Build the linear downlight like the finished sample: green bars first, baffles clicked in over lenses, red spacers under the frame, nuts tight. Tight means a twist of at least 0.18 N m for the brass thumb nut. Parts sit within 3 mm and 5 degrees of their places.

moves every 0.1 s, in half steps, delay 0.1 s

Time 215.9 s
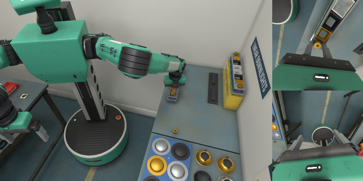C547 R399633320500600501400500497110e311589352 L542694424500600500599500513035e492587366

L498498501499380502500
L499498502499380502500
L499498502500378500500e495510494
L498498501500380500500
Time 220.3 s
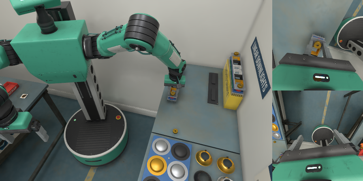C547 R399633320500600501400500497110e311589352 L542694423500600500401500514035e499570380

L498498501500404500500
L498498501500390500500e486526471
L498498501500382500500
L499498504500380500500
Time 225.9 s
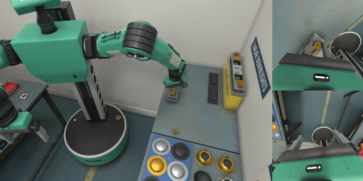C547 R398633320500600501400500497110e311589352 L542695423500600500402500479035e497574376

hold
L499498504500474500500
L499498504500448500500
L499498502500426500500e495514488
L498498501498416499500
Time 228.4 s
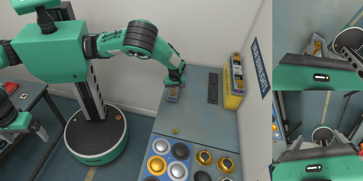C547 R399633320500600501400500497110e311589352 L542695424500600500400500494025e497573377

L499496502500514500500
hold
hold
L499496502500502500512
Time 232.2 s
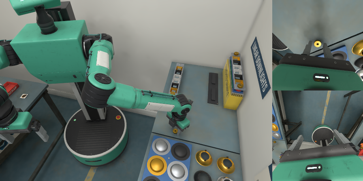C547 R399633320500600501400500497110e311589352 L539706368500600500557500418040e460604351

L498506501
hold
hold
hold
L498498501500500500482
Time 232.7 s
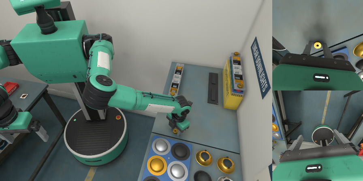C547 R398633320500600501400500497110e311589352 L539708368500600500557500418040e461606351

hold
hold
hold
L499490502
L499476502
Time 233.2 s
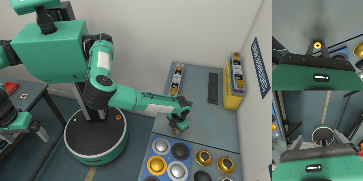C547 R398633320500600501400500497110e311589352 L539708368500600500557500418026e461606351

L500450506499498498500e490468505
L500422515501494498500
L503410534500484500500
L507420560500472500500
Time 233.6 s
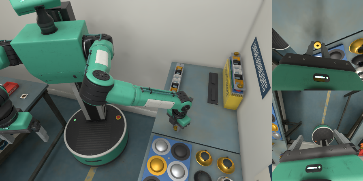C547 R399633320500600501400500497110e311589352 L540699369500600500558500419026e459600352

L514446587500460500500e528468512
L518474603500452500500e547484511
L518492609499448502500e557498510
L518498611500446500500e563506512
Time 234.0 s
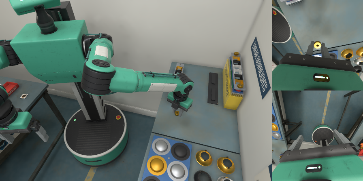C547 R398632320500600501400500497110e311589352 L542687385500600500578499437026e464592355

L517498613502446501500e568506516
L517498613502446501500e574506519
L517498613500446500500e578508525
L518498611501448498500e577510529
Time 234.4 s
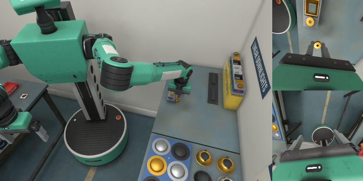C547 R398633320500600501400500497110e311589352 L546687408500600500596500471026e479593358

L518498611501448498500
L518496611500448500500
L517496613500446500500
L519498614500446500500
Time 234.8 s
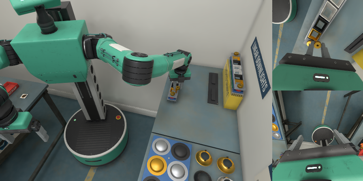C547 R399633320500600501400500497110e311589352 L550687431500600500600500509026e496595366

L518498611500448500500
L518498611500448500500
L518498611502448501500
L517498613502446501500
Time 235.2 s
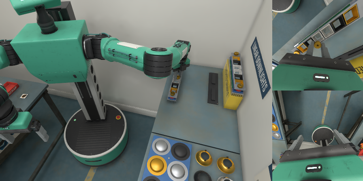C547 R399633320500600501400500497110e311589352 L554687454500600499589500546026e514598378

L518498611501446498500
L518498611501448498500
L516500609500450500500
L516502604500452500500
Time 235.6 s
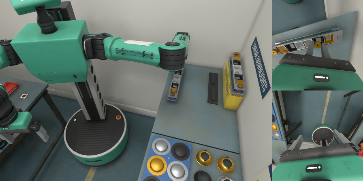C547 R399633320500600501400500497110e311589352 L558687477500600500565500576026e530604394

L512506587500460500500
L508510559501476498500
L504510530501488498500
hold
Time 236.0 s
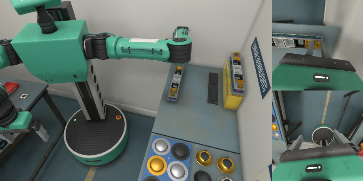C547 R399632320500600501400500497110e311590352 L561689494499600500542501591026e539608409

hold
L498498501
hold
hold
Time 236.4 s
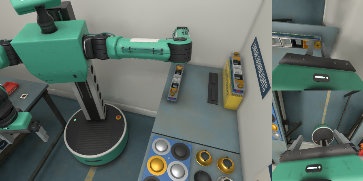C547 R398633320500600501400500497110e311590352 L561690496500600500539500592026e539609410

hold
hold
L505498497
L514500496
L519504493
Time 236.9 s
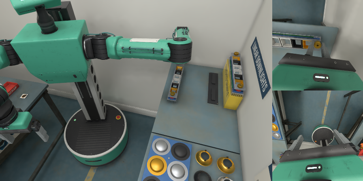C547 R398633320500600501400500497110e311590352 L562690495500600500539500592026e539609410

L519510493
L512512495
L504512499
L499510502
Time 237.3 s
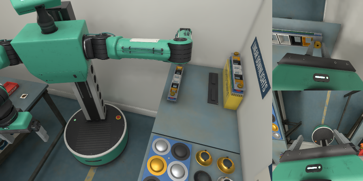C547 R399633320500600501400500497110e311590352 L565692494500600500539500592026e539609410

L497510503
L497504503
hold
hold
L497502503500530500500
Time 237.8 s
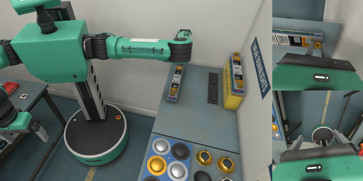C547 R398633320500600501400500497110e311589352 L566693494500600500540500592026e539609410

L497500503500564500500
L497500503500592500500e499490502
L497500503501608498500
L499500504501614498500
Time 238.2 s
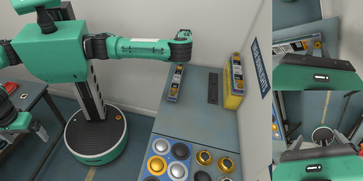C547 R399633320500600501400500497110e311589352 L566693494500600500571500570026e539609411

L499500504502616499500
L499500504502618499500
L499500504501618498500
L499500504501616498500
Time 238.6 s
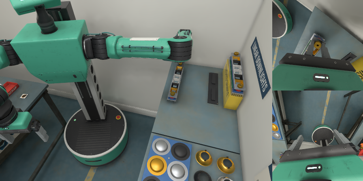C547 R398633320500600501400500497110e311589352 L566693494500600500600500496026e539607411

L499500504501616498500
L499500504501616498500
L499500504501612498500
L499500504501586498500
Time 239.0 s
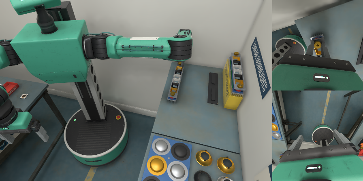C547 R398633320500600501400500497110e311589352 L566694494500600500564500423026e539607411

L499500504501558498500
L499500504501542498500
L499500504501540498500
L499500504501540498500
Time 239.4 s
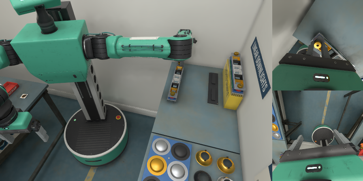C547 R398633320500600501400500497110e311589352 L566694494500600500525500403026e539606412

L499500504501544498500
L499500504501568498500e499492502
L499500504501598498500
L499500502501612498500
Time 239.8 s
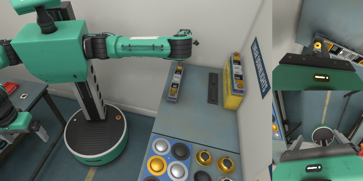C547 R398633320500600501400500497110e311589352 L566694494500600500485500401026e539605412

L499500504501614498500
L499500504501602498500
L499500504502582499510
L499500504502548499509
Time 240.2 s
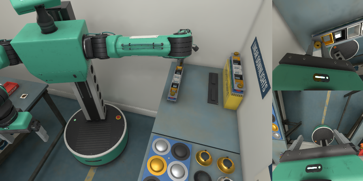C547 R398633320500600501400500497110e311589352 L566694494500600499420500440026e539604413

hold
hold
L498498501498498499500
L498498501
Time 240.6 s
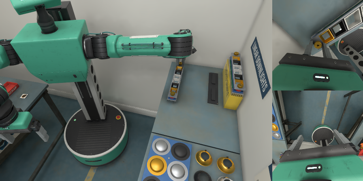C547 R399633320500600501400500497110e311589352 L566694494500600500409500458035e539604412

L498498501500498500500
hold
hold
L499498502500468500500
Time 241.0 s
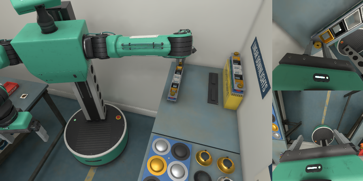C547 R399633320500600501400500497110e311589352 L566694494500600500410500457035e539604412

L499498502500432500500
L498498501498404499500
L498498501498390501500
L498498501498382501500
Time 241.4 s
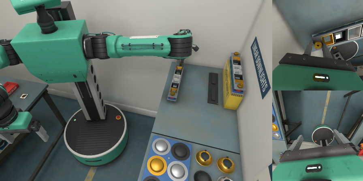C547 R398633320500600501400500497110e311589352 L566694494500600500427501431035e539604412

L499498502499380502500
L498498501500378500500
L498498501500378500500
L498498501498378499500
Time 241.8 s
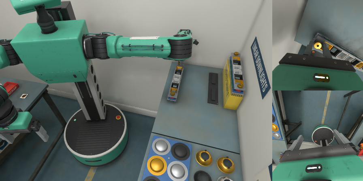C547 R399633320500600501400500497110e311589352 L566694494500600500514500401035e539606411

L499498502498380499500
L499498502498380501500
L499498502498380501500
L498498501500380500500
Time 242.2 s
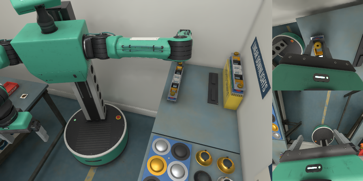C547 R398633320500600501400500497110e311589352 L566694494500600500578500438035e539607411

L498498501500378500500
L498498501499378502500
L499498502498380501500
L499498502498380499500
